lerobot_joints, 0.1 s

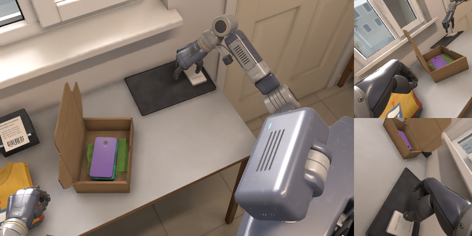R joints 60 62 -43 69 75 -93 -68, 537 -412 92, 15 -8 -99, 54 84 2, 44, tips 15 7 125, 15 87 126, 6 44 74, -10 40 66, -22 39 60. L joints 59 65 -62 80 103 -67 -41, 566 222 148, 16 -40 -90, -59 70 -41, 0, tips 15 -43 124, 21 -53 126, 4 -52 125, -13 -51 122, -28 -53 110. Torso joints 470. Base. Camera 42 340 1142, 33 -46 -83, -81 -58 0
{"right_j1.pos": 60.5, "right_j2.pos": 61.9, "right_j3.pos": -43.3, "right_j4.pos": 68.8, "right_j5.pos": 75.2, "right_j6.pos": -92.7, "right_j7.pos": -67.5, "right_grip.pos": 45, "right_thumb_x.pos": 15.3, "right_thumb_y.pos": 6.7, "right_thumb_z.pos": 124.6, "right_index_x.pos": 15.3, "right_index_y.pos": 86.8, "right_index_z.pos": 125.6, "right_middle_x.pos": 6.2, "right_middle_y.pos": 43.7, "right_middle_z.pos": 73.9, "right_ring_x.pos": -9.9, "right_ring_y.pos": 40.0, "right_ring_z.pos": 66.0, "right_little_x.pos": -21.5, "right_little_y.pos": 39.0, "right_little_z.pos": 59.7, "left_j1.pos": 59.0, "left_j2.pos": 64.9, "left_j3.pos": -61.5, "left_j4.pos": 79.5, "left_j5.pos": 103.5, "left_j6.pos": -67.5, "left_j7.pos": -41.4, "left_grip.pos": 0, "left_thumb_x.pos": 14.6, "left_thumb_y.pos": -43.3, "left_thumb_z.pos": 123.9, "left_index_x.pos": 21.5, "left_index_y.pos": -52.9, "left_index_z.pos": 125.8, "left_middle_x.pos": 4.3, "left_middle_y.pos": -52.2, "left_middle_z.pos": 125.0, "left_ring_x.pos": -12.7, "left_ring_y.pos": -50.9, "left_ring_z.pos": 121.9, "left_little_x.pos": -28.0, "left_little_y.pos": -52.9, "left_little_z.pos": 109.6, "t1.pos": 469.6, "forward.pos": 0.0, "left.pos": 0.0, "turn_left.pos": 0.0}

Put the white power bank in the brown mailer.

{"right_j1.pos": 60.1, "right_j2.pos": 66.0, "right_j3.pos": -42.3, "right_j4.pos": 57.7, "right_j5.pos": 77.5, "right_j6.pos": -94.0, "right_j7.pos": -77.8, "right_grip.pos": 46, "right_thumb_x.pos": 15.3, "right_thumb_y.pos": 6.4, "right_thumb_z.pos": 124.6, "right_index_x.pos": 15.3, "right_index_y.pos": 87.0, "right_index_z.pos": 125.6, "right_middle_x.pos": 6.2, "right_middle_y.pos": 43.6, "right_middle_z.pos": 73.6, "right_ring_x.pos": -9.6, "right_ring_y.pos": 40.1, "right_ring_z.pos": 65.9, "right_little_x.pos": -21.3, "right_little_y.pos": 39.4, "right_little_z.pos": 59.5, "left_j1.pos": 59.0, "left_j2.pos": 64.9, "left_j3.pos": -61.5, "left_j4.pos": 79.5, "left_j5.pos": 103.5, "left_j6.pos": -67.5, "left_j7.pos": -41.4, "left_grip.pos": 0, "left_thumb_x.pos": 15.2, "left_thumb_y.pos": -46.0, "left_thumb_z.pos": 123.1, "left_index_x.pos": 21.2, "left_index_y.pos": -50.7, "left_index_z.pos": 124.8, "left_middle_x.pos": 4.2, "left_middle_y.pos": -52.3, "left_middle_z.pos": 124.6, "left_ring_x.pos": -12.6, "left_ring_y.pos": -51.1, "left_ring_z.pos": 121.9, "left_little_x.pos": -27.9, "left_little_y.pos": -53.2, "left_little_z.pos": 109.6, "t1.pos": 469.4, "forward.pos": 0.0, "left.pos": 0.0, "turn_left.pos": 0.0}
